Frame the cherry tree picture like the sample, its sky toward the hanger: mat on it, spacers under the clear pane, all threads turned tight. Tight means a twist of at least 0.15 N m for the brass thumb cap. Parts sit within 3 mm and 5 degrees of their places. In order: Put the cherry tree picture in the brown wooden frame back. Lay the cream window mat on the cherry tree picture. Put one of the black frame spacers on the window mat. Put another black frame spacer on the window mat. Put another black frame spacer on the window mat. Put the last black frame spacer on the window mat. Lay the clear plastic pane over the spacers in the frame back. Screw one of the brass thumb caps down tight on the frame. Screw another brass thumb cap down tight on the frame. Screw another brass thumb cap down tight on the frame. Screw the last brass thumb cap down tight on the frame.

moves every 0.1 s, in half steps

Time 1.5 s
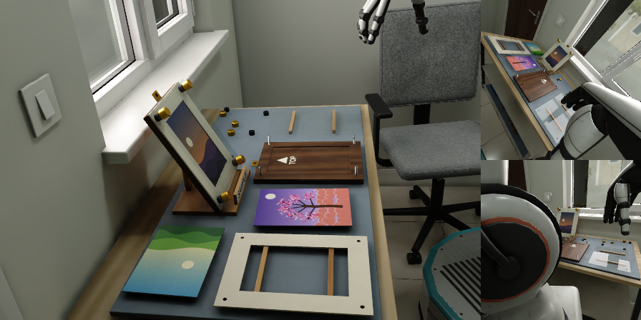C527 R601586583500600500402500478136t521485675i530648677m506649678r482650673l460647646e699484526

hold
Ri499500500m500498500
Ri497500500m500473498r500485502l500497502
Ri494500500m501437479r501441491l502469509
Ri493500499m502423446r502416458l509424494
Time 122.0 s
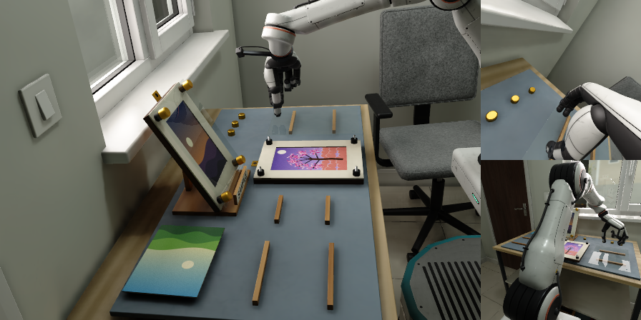C527 R516636598500600498505502600072t522520676i533613678m509613678r486557594l470555584e618550542

R502498499
R504496499
hold
hold
hold
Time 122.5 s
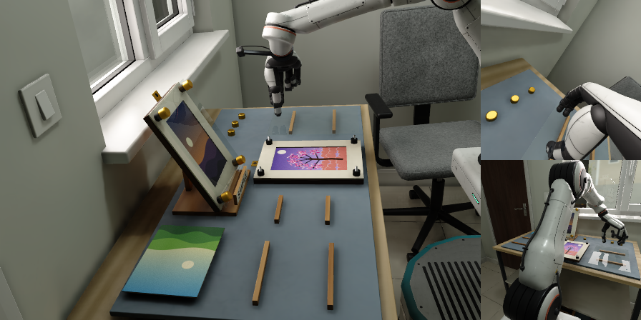C527 R516636598500600498505502600072t522520676i533613678m509613678r486557594l470555584e618550542

R481512507
R462524514
R457532516500502500500
R460530514
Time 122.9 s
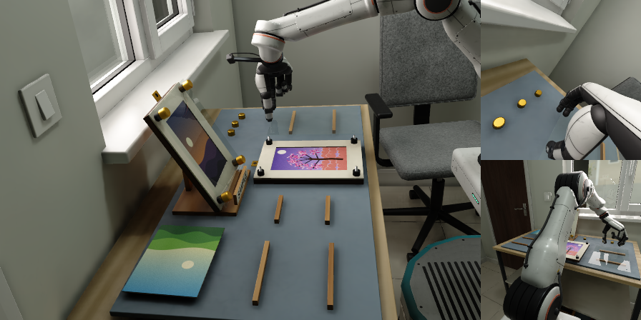C527 R508642600500600498506502600072t522520676i533613678m509613678r486557594l470555584e611556544

R474530510
R489530504
R502522499
R510512498
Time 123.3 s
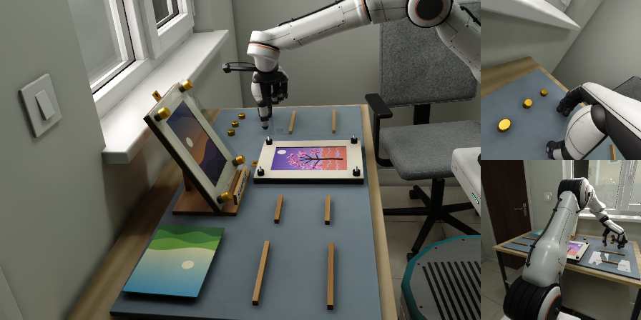C527 R506648601500600498506502600072t522520676i533613678m509613678r486557594l470555584e607560545

R519502495
R528500494
R531500493t499500500
R534498494
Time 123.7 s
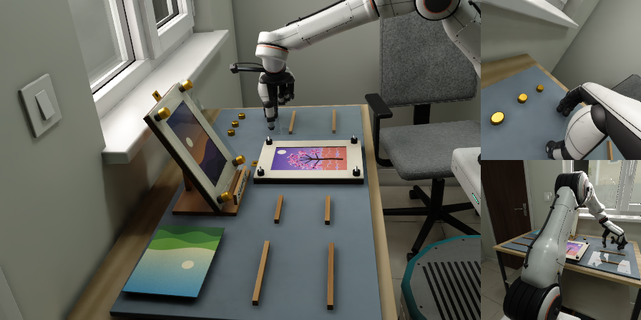C527 R511648600499600498506502600072t522520676i533613678m509613678r486557594l470555584e611556544

R534498494
R534498494
R528498494t499500501m500500501
R522498496
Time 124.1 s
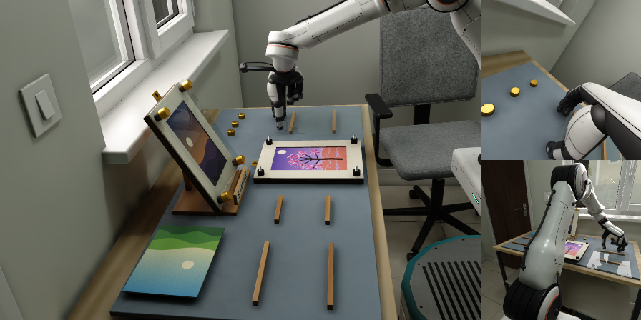C527 R517648599499600498506502600072t522520677i533613678m509613678r486557594l470555584e617551543

hold
hold
hold
R502498499m500500499
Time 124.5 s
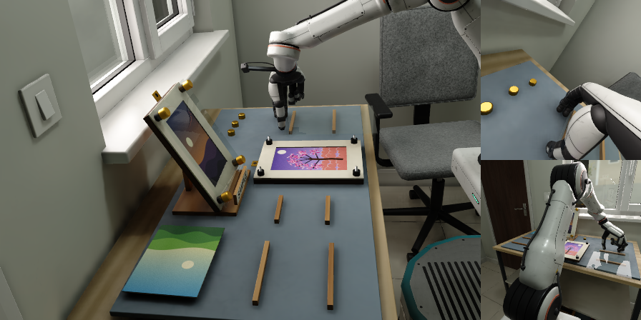C527 R518648599500600498506502600072t521520677i533613678m509613678r486557594l470555584e617551543

R502492499t500501499
R500484500
R500474500i500499500m500499500
R508466499t500504500i500497500m500497500r499501499l500500499
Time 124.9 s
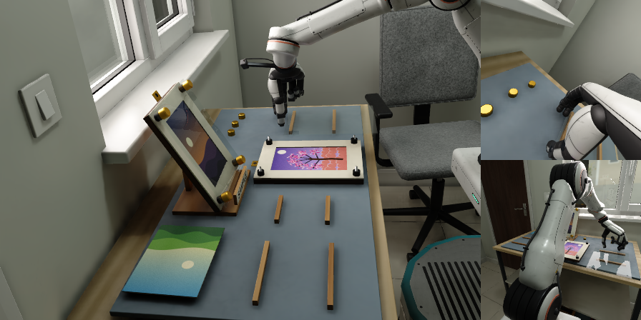C527 R518644599500600498506502600071t521521676i533613678m509613678r486557594l470555584e618550543

R514462497t500502500i500498500m500498500r499500500l500500501
R516462496t500501500i500500501m500500501
R514464497t500504500i500498500m500498500r500500499l501500499
R514466497t500501500r500501500l501500500
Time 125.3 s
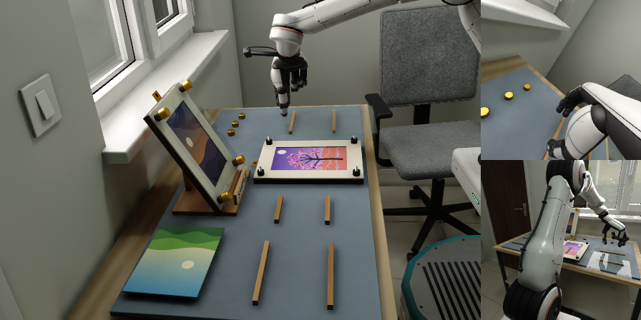C527 R521636598499600498506502600065t521524676i533610678m509610678r486557593l470555584e622548542

R512474498t500499500i500499500m500499500
Rt500503500i500498500m500498500r500500499l500500499
Rt500502500r500500501l500500501
Rt500502500i500499500m500499500r500500501l500500501
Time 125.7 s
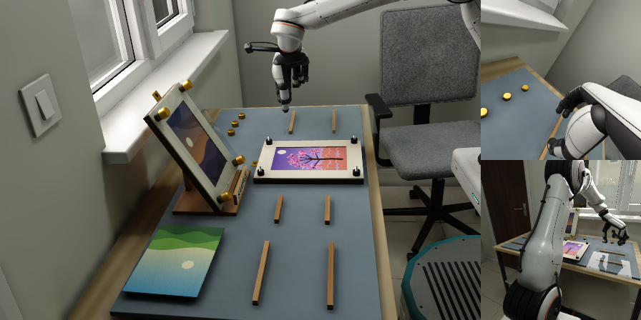C527 R522634598500600498506502600061t522526676i533608678m509608678r486557594l470555584e624547542

Rt500505500i500497500m500497500r500500499l500500499
R503498501t500501500i500499500m500499500r500500499l501500500 B499503500
Rt500504500i500497500m500497500r500500498l501500498 B496510500
Rt500499500i500499500m500499500r500500501l500500501 B491520500
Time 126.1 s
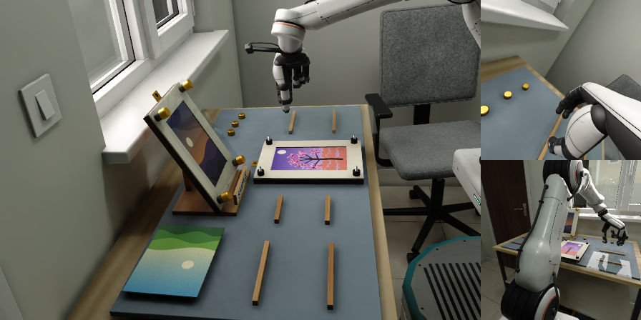C527 R523634596500600498506502600056t522529676i533606678m509606678r486557593l470555584e624547540

B485530501
Rl500500501 B481539501
Rt500499500 B478547501
B475554500
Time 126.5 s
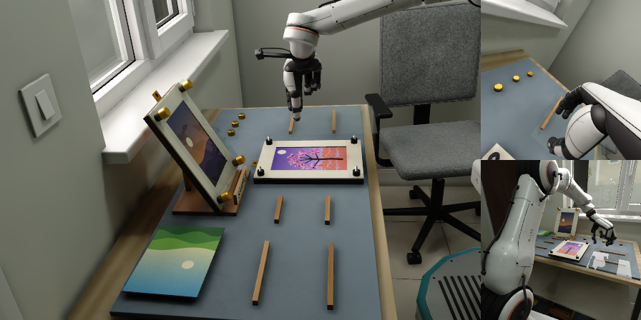C527 R529634576500600498506502600057t522528676i533606678m509606678r486557594l470555585e630547523

B473558501
B473559501
B473559501
B474556501
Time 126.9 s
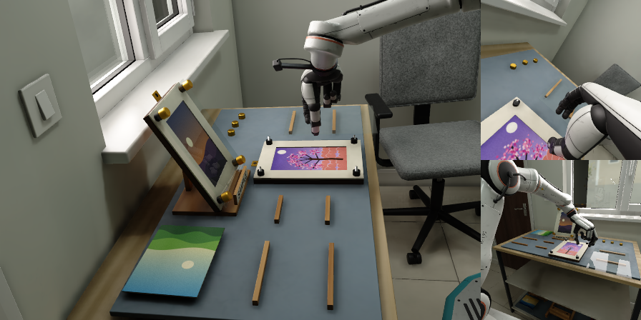C527 R539634549500600498505502600057t521527676i533606678m509606678r486557594l470555585e640547496

B475553501
B477548501
B481541500
B485532500
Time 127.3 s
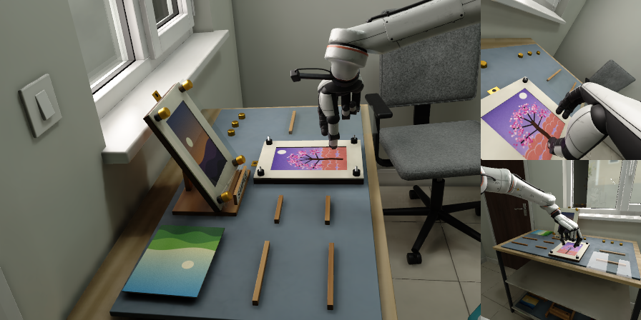C527 R546634528500600498505502600057t521527676i533606678m509606678r486557594l470555585e648547474

B489523500
B495512501
hold
hold
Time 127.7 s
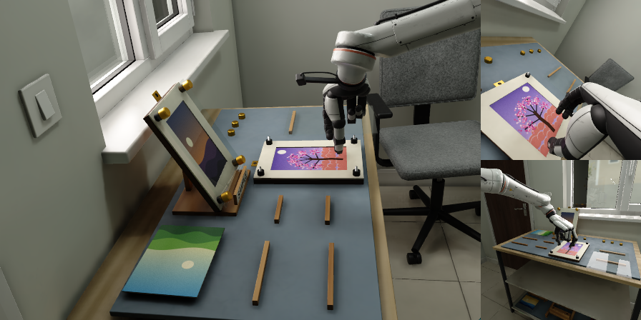C527 R548634523500600498505502600057t521527676i533606678m509606678r486557594l470555585e650547467

hold
hold
hold
R516498520496514506500
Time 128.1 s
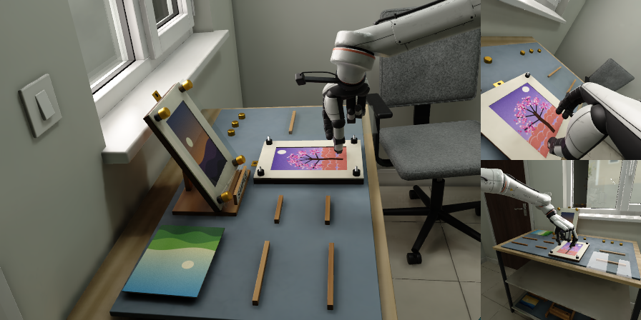C527 R548634524499600498506502600057t522527676i533606678m509606678r486557594l470555585e650547468

R528498543491530512500
R541496562487544517500t500504500i500498500m500498500r500500499l501500499
R549496572484552521500t500502500r500501500l501500500
R553496579483558523500t500503500r500500499
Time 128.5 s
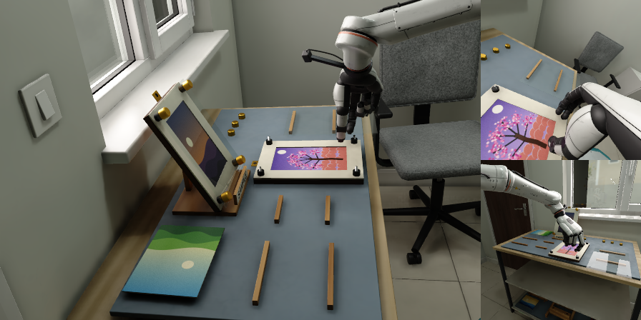C527 R556634537483598490539516591053t522530677i533604678m509604678r486557593l470555584e653546473

R553496577482558521500t500506499i500497499m500497499r500501497l500501497
R552496575484556521500t500501500i500499500m500499500r500500501l500500501
R552498575484556521500t500504500i500497500m500498500r500500499l500500499
R551496573484556521500t500498500i500501500m500501500r500500502l500499502
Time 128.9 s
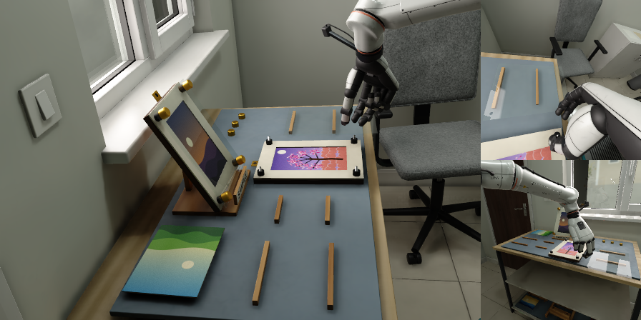C527 R566633554462592489569536563047t522533676i533601678m509602678r486557593l470556584e656546480

R551498573482556521500t500503500i500499500m500498500r500500499l500500499
R551498573482556521500t500499500i500499500r500500501l500500501
R551498571484556521500t500502500i500499500m500499500l501500500
R551500571484556521500t499500500i500499500m500499500l501500501
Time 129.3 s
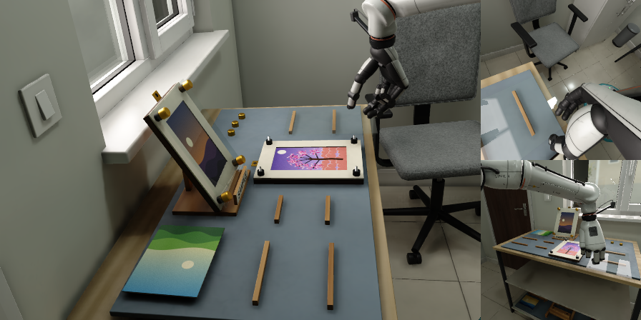C527 R575633570445583498581554524046t522534676i533601678m509601678r486557593l470555584e660547488

R550500569484554521500t500501500
R548498564486552520500t500505500i500498500m500498500r500500497l500500498
R542502553487544517500t500499500i500501500m500501500r499500500l500500501
R535514532491528512500t500503500i500499500m500498500r500500499l500500499
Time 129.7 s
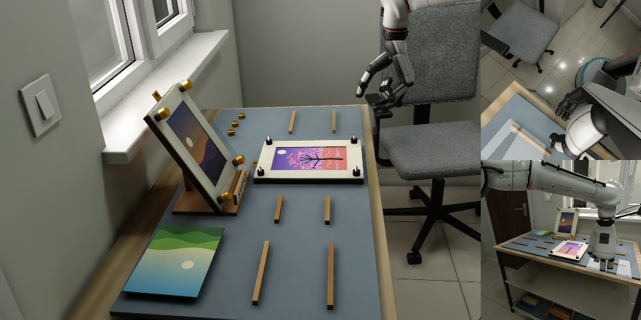C527 R584633585435575511574566488044t522535676i533600678m509600678r486557593l470555584e663549495

R527524512498512505500t500498500m500499500r500500502l500500501
R521520499501504502500i500498500
R516514497
R508508497
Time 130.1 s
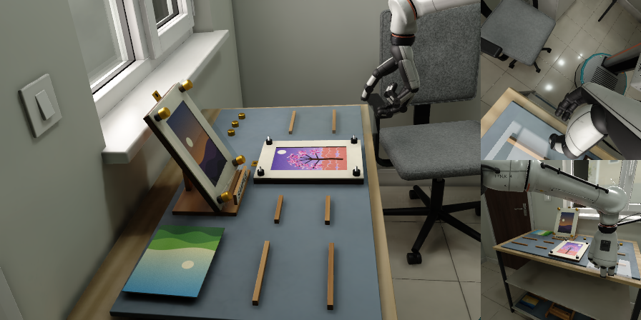C527 R588638585434574513573567485043t522535676i533599678m509599678r486557594l469555584e666548495

hold
R501498497
hold
R501500497
R503514497
R503530497
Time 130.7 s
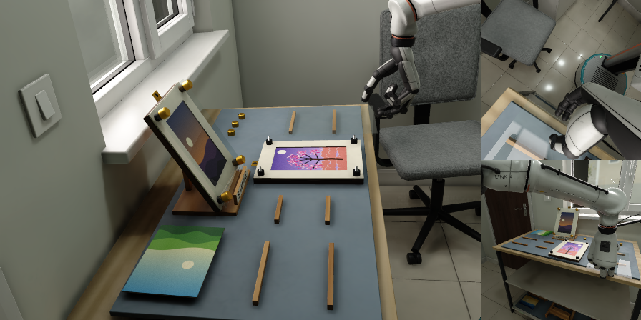C527 R588639585434574513573567486043t522535676i533599678m509599678r486557594l469555584e666548495

R503538497
R501534497500498500500
R497526499
R494516500
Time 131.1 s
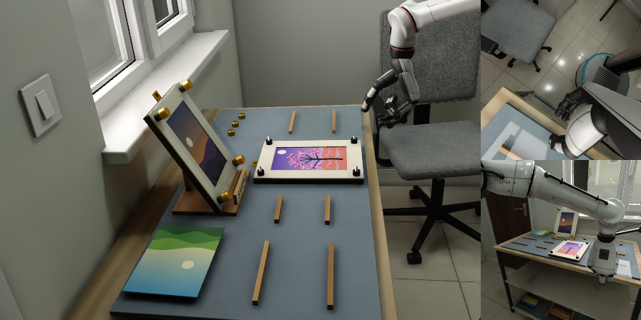C527 R588647585434574512573567486043t522535676i533599678m509599678r486557594l469555584e665549496

R487506500
R484500502
R482498502
R482498502
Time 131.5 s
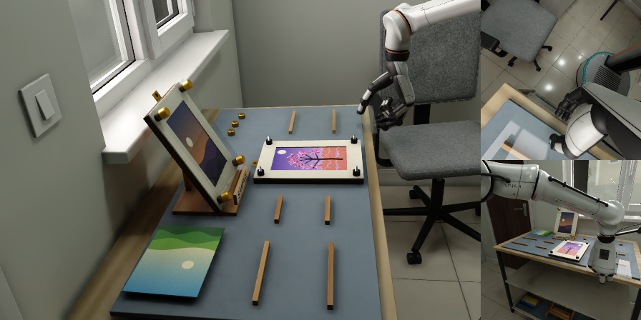C527 R585648585434575512573567486043t522535676i533599678m509599678r486557594l469555584e662551498

R484496502
R488498502t500502500i500498500m500498500
R494498500502500506500i500498500m500499500
R502502499504500511500t500505499i500495499m500498499r500500497l501500498
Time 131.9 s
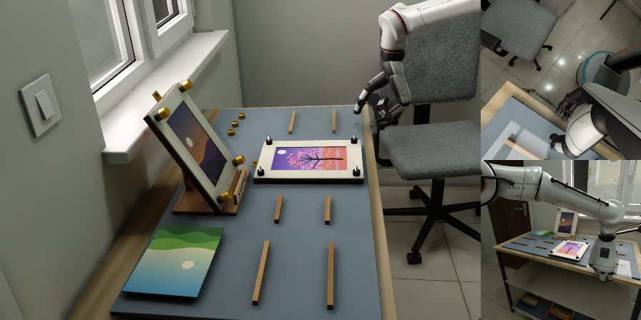C527 R583648586434574513573567486043t522536676i534602678m509597677r486557594l469555584e661551499

R506504498503500516500r500500496l501501497
R508504497503498516500l501501497
R506504498503498514500r500501497l500501498
R506504498503498514500l500500498
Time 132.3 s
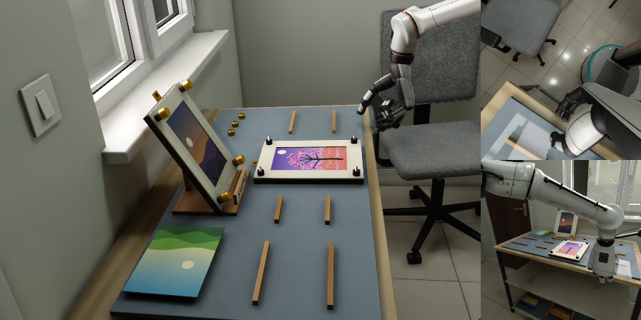C527 R584649586427567514566574487037t522539675i534599677m509596677r486557590l470556581e666548496

R506504498503498514500
R508506497503500514500
R507506495503500514500m500500501
R505504496503500514500m500501501
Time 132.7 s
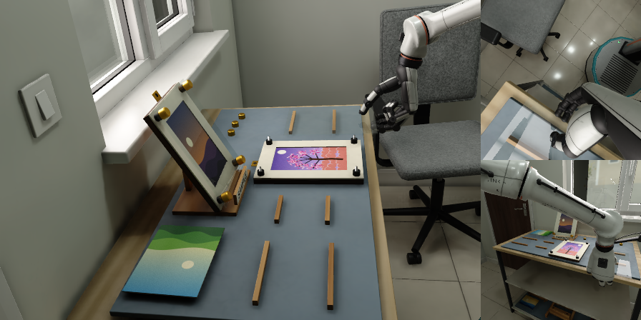C527 R585649585421559515558581489035t522540675i534597677m509595676r486558589l470556580e669546494

R504502499
hold
Rt500502500i500498500m500501501
R499500498
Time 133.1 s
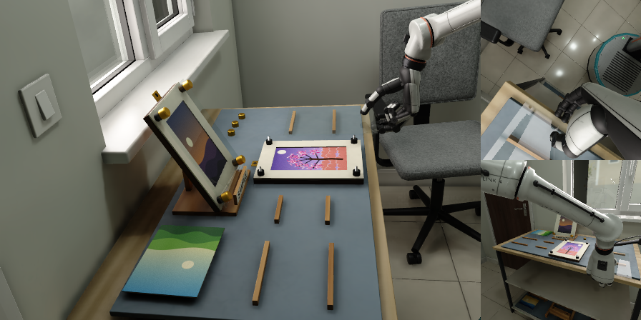C527 R586649585419557516556582489033t522540675i533596677m508594676r486558589l470556580e670546494

hold
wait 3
R499500498501500502500l501500500
hold
hold
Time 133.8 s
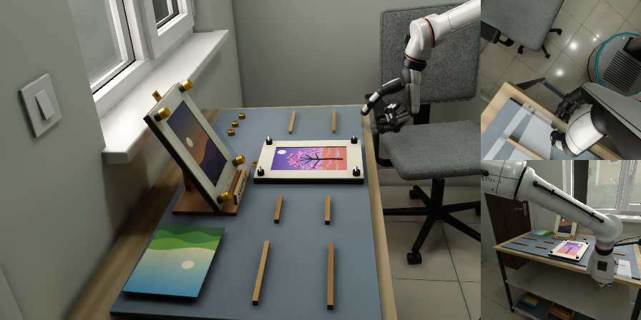C527 R586650585419556516555583489032t522541675i534596677m508593676r486558589l470556580e670546494

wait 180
R502496499
R506492498t500499500r500500501l500500501
R506488498t500497501i500501501m500502501r500500503l500500502
R501488497t499496501i500501501r500499505l500499505
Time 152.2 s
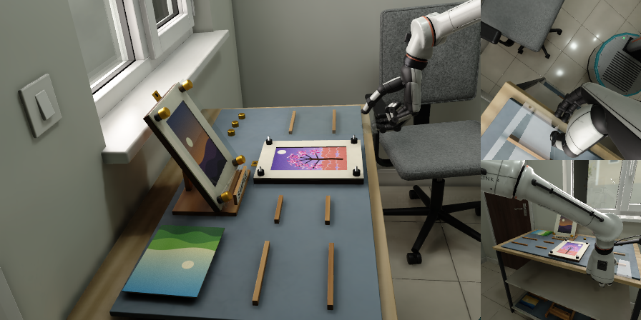C527 R586648585419556516555583489033t522541676i533595678m509595677r486558590l470556581e671545493

R496492499r500500503l500500503
R494498500t500501501i500497500m500498501r500500502l500499502
R494500500t500503500i500498500m500499500
R494502500t501510498i500495499m500496499r500500497l501500498
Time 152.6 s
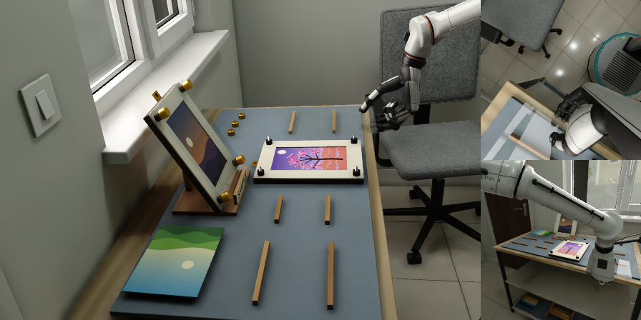C527 R585648586419556516555583489034t521539677i534594678m508594678r486557593l469555584e670545493

R496502499t500503500i500496500m500496500r500500501l501500500
R497502499t500506499i500496499m500497499r500500499l501500499
R499502498t499497501i500499500m500500501r500500502l500500502
R504502499t500502500i500496500m500496500l500500501
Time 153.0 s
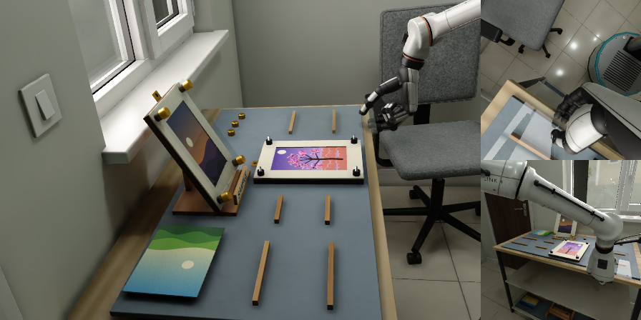C527 R584649586419556516555583489024t522545676i533590677m508590677r486557593l470555584e670546494

R504502499t500501501
R504502499t500503500i500496500m501496500
R503500497t500503500i500496500m501496500
R504500499t500504500i500496500m500496500
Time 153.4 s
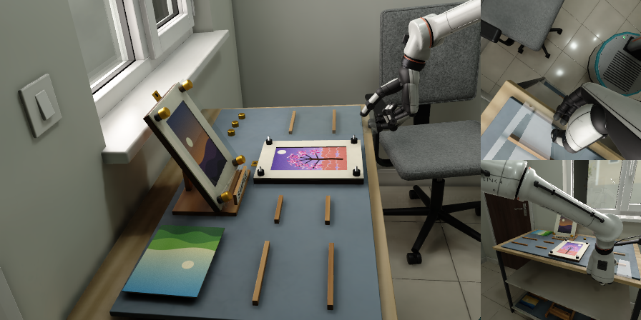C527 R585649585419556516555583489018t522547676i534586678m509586677r486557594l470555585e670546494

R504500499i500496500m500496500
R504500499t500504500i500496500m500496500
Rt500501500i500499500m500499500
Rt500510497i499495498m499496498r500500498l500500498
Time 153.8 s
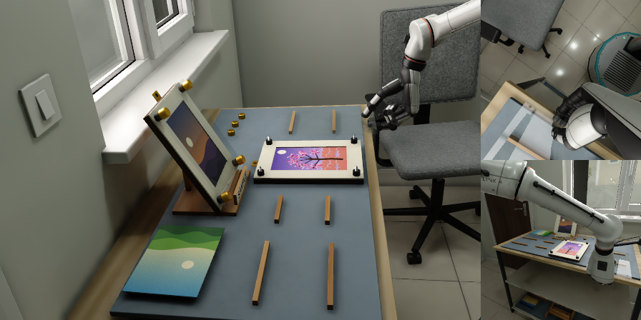C527 R586650586419556516555583489009t522551676i534581678m509581678r486557594l470555585e670546494

Rt499503500i500496500m500496500r499500500l501500500
R501498497t499502501i500501501l500500501
Rt500501500i500500499m500500499l500500501
Rt502513495i499495497m499496497r500500497l500501497
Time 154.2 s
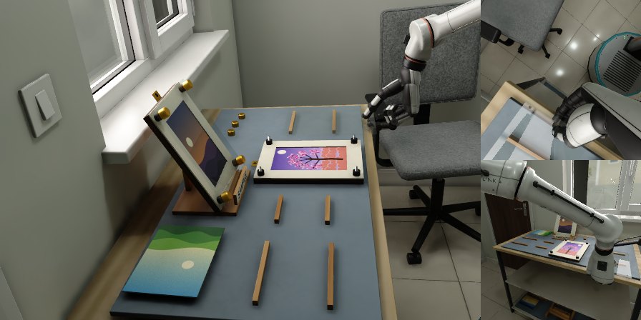C527 R586650585419556516555583489005t521554677i533580678m509579678r485557594l470555585e670546494

Rt503523490i498489495m499491494r500500496l501501496
Rt503523490i498489496m499489494r500500496
Ri498488496m499488494r500500496l501501496
Rr500501496
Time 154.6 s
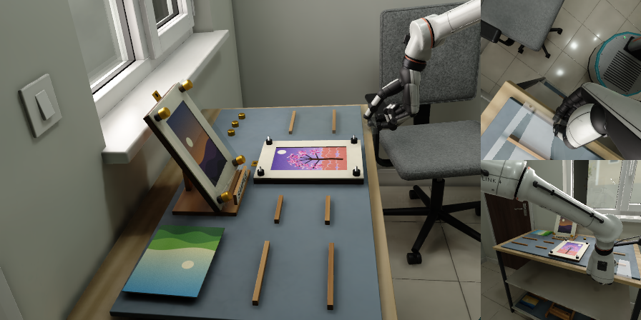C527 R585650585418556516555583489000t522558674i534579677m508579676r486557589l470557580e670546494

Rr500501496l501501497
Rr500501496l500501497
Rr500501496l500501497
hold
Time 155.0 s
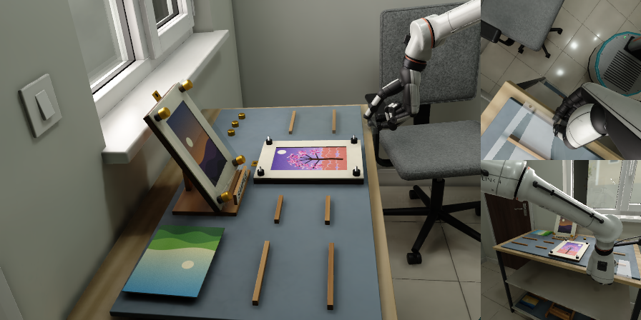C527 R586650585418556516555583489000t522558674i534579677m508579676r486558584l469558576e670546494

Rr500501496l500501497
hold
hold
Rr499502499l500500499
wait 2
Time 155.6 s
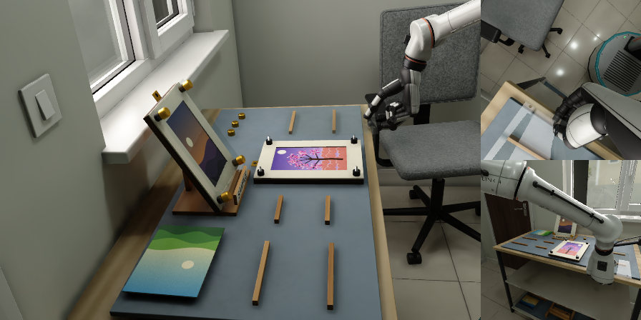C527 R586650585418556516555583489000t522558674i534579677m508579676r486560580l469559573e670546494

R501488497503500508500
R503474497504500518500
R504458499505500526500
R504446499506500530500
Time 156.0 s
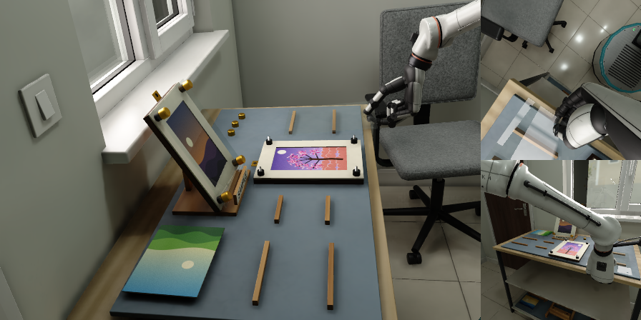C527 R585644585412545517544589491000t522558674i534577677m508578676r485561580l468559572e674543491

R499434498508498533500
R496424499506498536500
R491418499507500538500
R489422493508500535500t502522491i498492497m500491496r500501499
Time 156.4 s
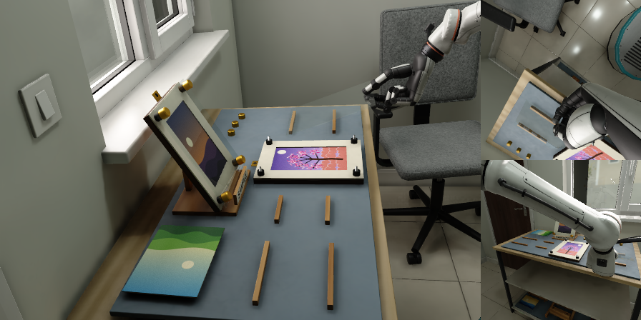C527 R583628585404520519520598496000t522557675i533576676m508576675r485561580l468559572e680540485

R483440470506500528500
R475458447505500520500
R466476421
R463490407499498504500t502524490i498493498m500492497
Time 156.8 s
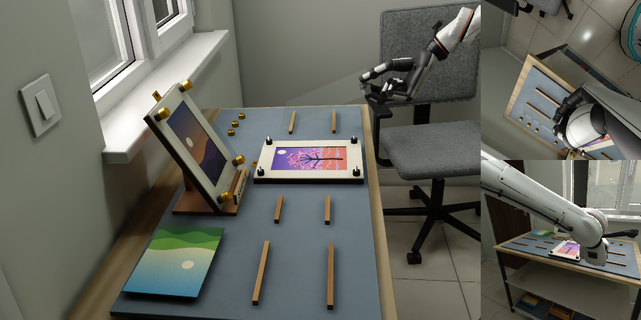C527 R578618575402506519506600499000t522556675i533576676m508576675r486561579l468559572e683537476

R462494399499498504500
R462494399
R462496399
R461496401
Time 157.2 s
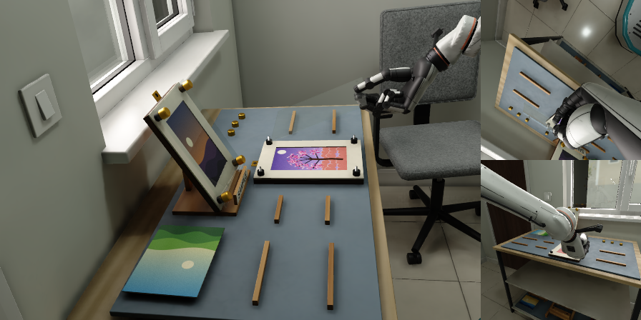C527 R569617553402505519505600499000t522556675i533576677m509577675r486561579l468559572e688535464

R463496407
R467496412
R473500429
R478504444
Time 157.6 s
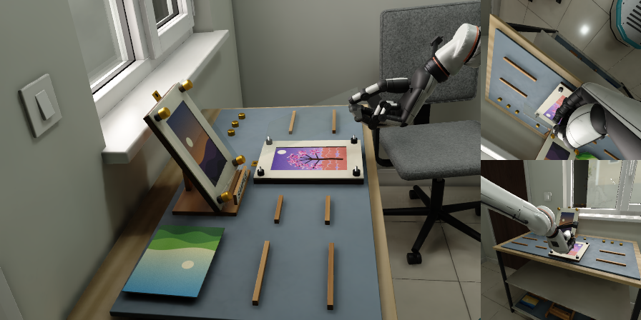C527 R562617535402505520505600499000t522556675i533576677m509577675r486561579l468559572e693534458

R482504455499498498500
R486504460
R489504468499500498500
R493504479
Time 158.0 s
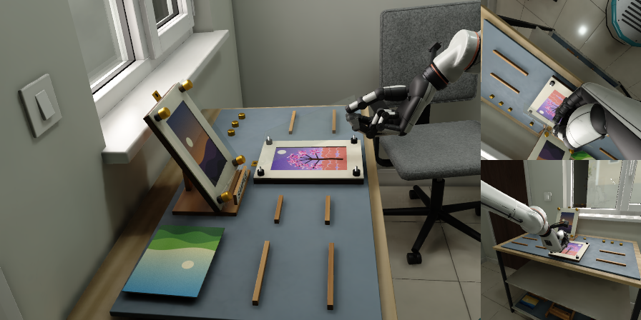C527 R559619526402507520507600499000t522556675i533576677m509577675r486561579l468559572e694534457

R497500491498498501500
hold
R500496500
hold
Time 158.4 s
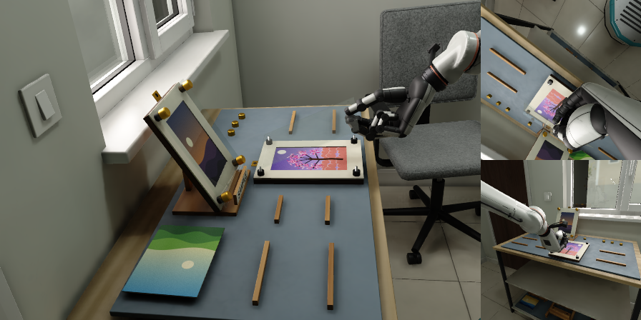C527 R558620525402507519507600498000t522556675i533576677m509577675r486561579l468559572e694534457

hold
R499506496t503525490i499494498m499492497
R498516494500500500500
R501524496500500494500
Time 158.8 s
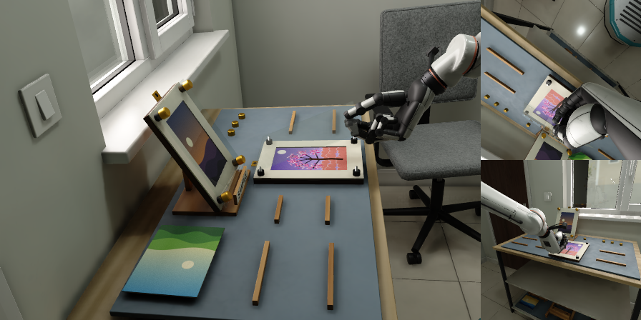C527 R558622524402509519508600498000t522557675i533576677m509576675r486561579l468559572e693534458

R506522498499500490500
R508522497498500488500
R508520497498500488500
R506516498497500491500
